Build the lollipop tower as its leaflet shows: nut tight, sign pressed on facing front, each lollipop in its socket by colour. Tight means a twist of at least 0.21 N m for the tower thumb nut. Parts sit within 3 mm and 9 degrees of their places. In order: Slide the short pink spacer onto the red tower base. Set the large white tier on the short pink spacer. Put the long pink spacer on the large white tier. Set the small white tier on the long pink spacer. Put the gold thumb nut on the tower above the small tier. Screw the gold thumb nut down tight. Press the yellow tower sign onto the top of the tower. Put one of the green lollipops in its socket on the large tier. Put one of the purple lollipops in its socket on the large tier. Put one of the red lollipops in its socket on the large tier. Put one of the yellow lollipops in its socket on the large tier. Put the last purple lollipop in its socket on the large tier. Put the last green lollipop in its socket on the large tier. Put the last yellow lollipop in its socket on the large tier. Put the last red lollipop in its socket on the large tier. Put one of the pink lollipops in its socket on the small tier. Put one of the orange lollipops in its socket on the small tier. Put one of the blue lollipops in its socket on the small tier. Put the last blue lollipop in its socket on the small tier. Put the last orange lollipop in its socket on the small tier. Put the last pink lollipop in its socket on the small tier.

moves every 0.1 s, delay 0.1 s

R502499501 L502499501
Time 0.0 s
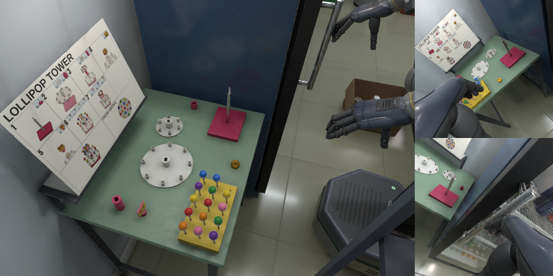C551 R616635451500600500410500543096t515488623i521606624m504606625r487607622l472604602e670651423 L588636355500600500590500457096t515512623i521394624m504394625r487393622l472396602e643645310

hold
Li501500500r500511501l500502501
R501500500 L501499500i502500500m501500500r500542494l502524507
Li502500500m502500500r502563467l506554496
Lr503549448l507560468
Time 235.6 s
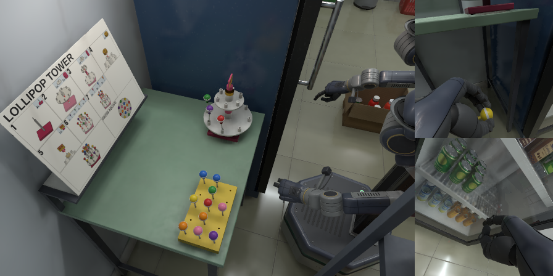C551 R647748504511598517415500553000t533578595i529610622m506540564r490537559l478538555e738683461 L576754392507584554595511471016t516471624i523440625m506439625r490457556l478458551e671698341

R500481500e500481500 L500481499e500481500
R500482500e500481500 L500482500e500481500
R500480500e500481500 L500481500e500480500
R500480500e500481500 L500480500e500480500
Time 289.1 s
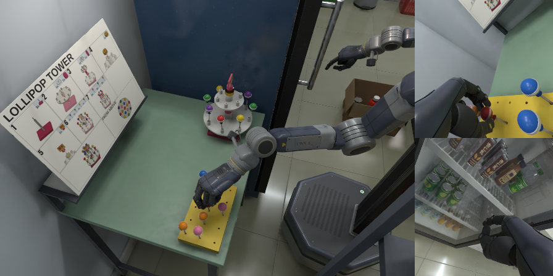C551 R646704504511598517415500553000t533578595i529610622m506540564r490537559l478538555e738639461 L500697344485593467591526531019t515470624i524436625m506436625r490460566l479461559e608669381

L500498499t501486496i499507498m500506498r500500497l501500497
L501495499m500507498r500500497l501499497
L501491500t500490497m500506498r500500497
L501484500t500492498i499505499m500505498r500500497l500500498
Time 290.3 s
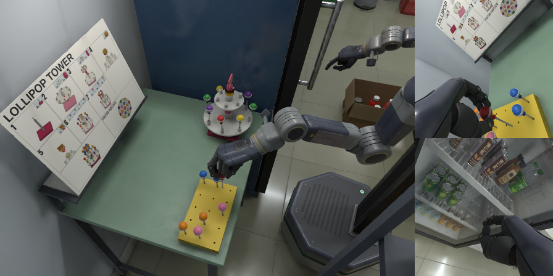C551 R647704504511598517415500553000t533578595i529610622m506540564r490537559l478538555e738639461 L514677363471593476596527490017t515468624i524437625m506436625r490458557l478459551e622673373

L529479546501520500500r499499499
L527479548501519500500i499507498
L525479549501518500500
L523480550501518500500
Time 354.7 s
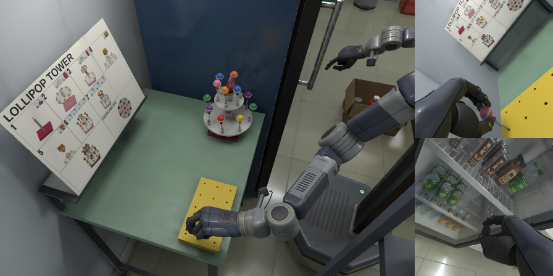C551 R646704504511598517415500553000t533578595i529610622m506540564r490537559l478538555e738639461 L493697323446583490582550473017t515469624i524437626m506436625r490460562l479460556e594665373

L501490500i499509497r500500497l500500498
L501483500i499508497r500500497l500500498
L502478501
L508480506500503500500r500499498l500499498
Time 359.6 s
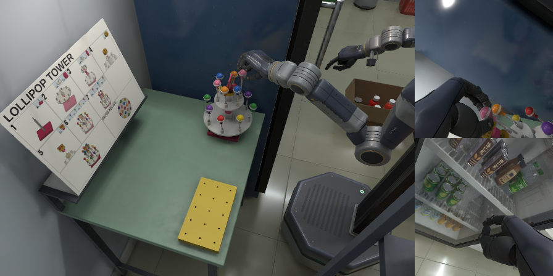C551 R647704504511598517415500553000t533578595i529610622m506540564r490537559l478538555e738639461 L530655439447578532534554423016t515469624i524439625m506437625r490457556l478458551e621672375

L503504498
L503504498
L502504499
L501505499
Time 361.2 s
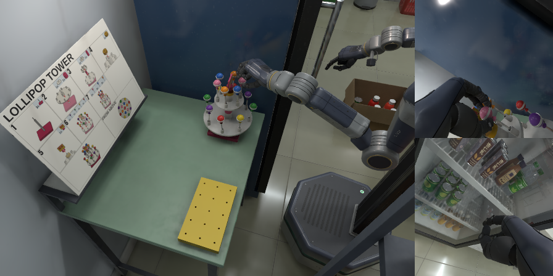C551 R647704504511598517415500553000t533578595i529610622m506540564r490537559l478538555e738639461 L530663439447578532533554423016t515469624i524439625m506437625r490457556l478458551e625673372

Lt500489497i499506498m500505498
Lt500497499i500502499m500501499
Lt500501500i500499500m500499500
Lt500502500i500498500m500498500
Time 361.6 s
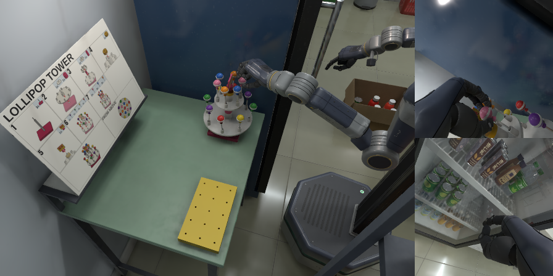C551 R647704504511598517415500553000t533578595i529610622m506540564r490537559l478538555e738639461 L530663439447578532533554423018t515470624i525438625m506436625r490457556l478458551e625673371

Lt500503500i500497500m500497500
Lt500504500i500495500m500496500
Lt500506500i499492500m500494500r500502503l500501501
Li499494500m500496500r500502506l501502505
Lr500501504l500502504
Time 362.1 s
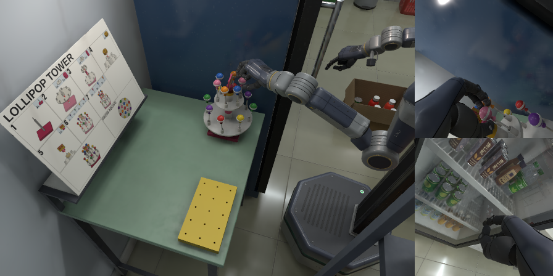C551 R647704504511598517415500553000t533578595i529610622m506540564r490537559l478538555e738639461 L530663439447578532534554423030t514475624i524430625m506430625r490459558l478459552e625673371

Lr500500502l501501506
Lt501501500r500500502
L501499499l501500504
L501498498r500500502l500500502
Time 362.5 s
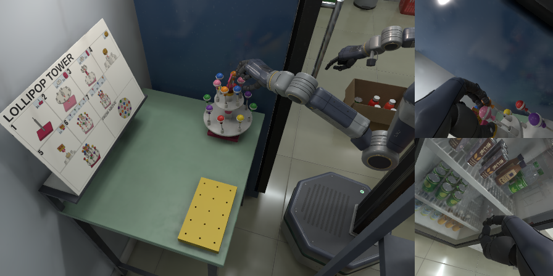C551 R647704504511598517415500553000t533578595i529610622m506540564r490537559l478538555e738639461 L530663439447578532534554423034t515477624i524429625m506429625r490459562l479461558e625673371

L502495497r500500502
L502492495r500500502
L503488492r500500502
L504486489499500499500
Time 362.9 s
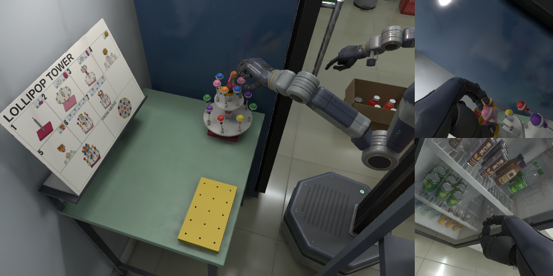C551 R647704504511598517415500553000t533578595i529610622m506540564r490537559l478538555e738639461 L531659437447578532533554423034t515478624i524429625m506429625r490459565l479461560e624673372

L506490484498501497500
L508494477496501496500
L511500466495501494500
L513505455494500492500
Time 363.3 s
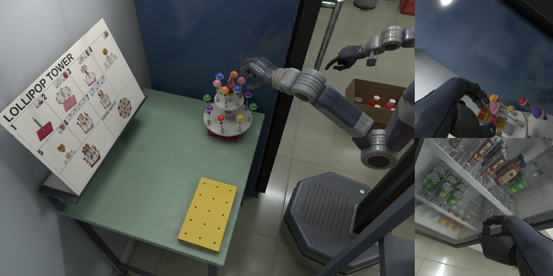C551 R647704504511598517415500553000t533578595i529610622m506540564r490537559l478538555e738639461 L534657429451582529535549420034t515478624i524429625m506429625r490459566l479461560e624673372

L513508450494500491500
L512511450494501491500
L511514450494501491500
L508515453494500491500
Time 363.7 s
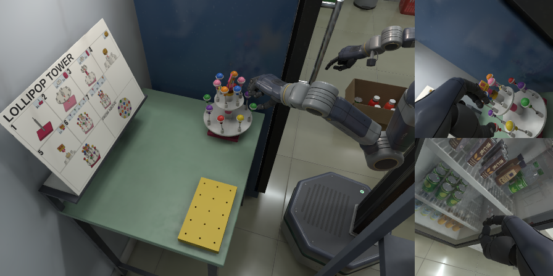C551 R647704504511598517415500553000t533578595i529610622m506540564r490537559l478538555e738639461 L540661407462590522540537416034t515478624i524429625m506429625r490459566l479461560e625673371

L505515463494500491500
L502512474495500492500
L500506486
hold
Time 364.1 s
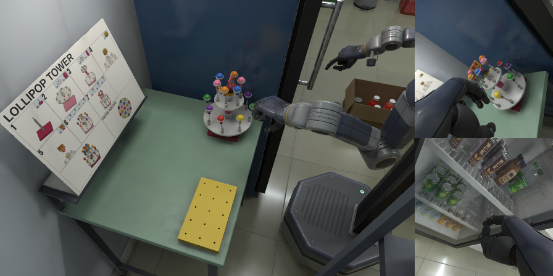C551 R647704504511598517415500553000t533578595i529610622m506540564r490537559l478538555e738639461 L542667392473595515544527414034t515478624i524429625m506429625r490459566l479461560e622673372

hold
L501500500
hold
hold
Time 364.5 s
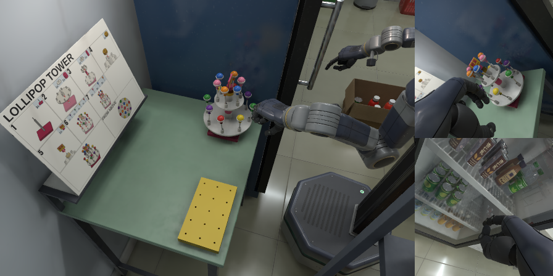C551 R647704504511598517415500553000t533578595i529610622m506540564r490537559l478538555e738639461 L542667392473595515544526414034t515478624i524429625m506429625r490459566l479461560e622673372

hold
hold
hold
hold
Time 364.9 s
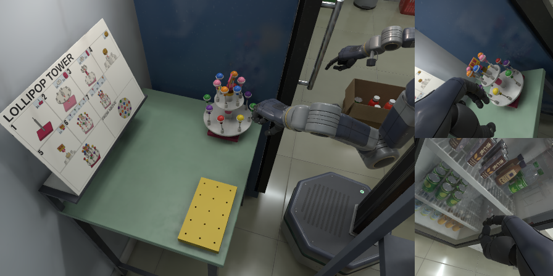C551 R647704504511598517415500553000t533578595i529610622m506540564r490537559l478538555e738639461 L542667392473595515544526414034t515478624i524429625m506429625r490459566l479461560e622673372

hold
hold
hold
hold
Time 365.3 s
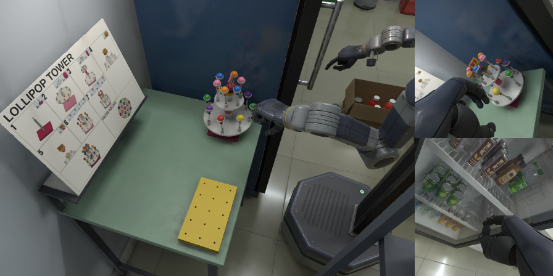C551 R647704504511598517415500553000t533578595i529610622m506540564r490537559l478538555e738639461 L542667392473595515544526414034t515478624i524429625m506429625r490459566l479461560e622673372

done
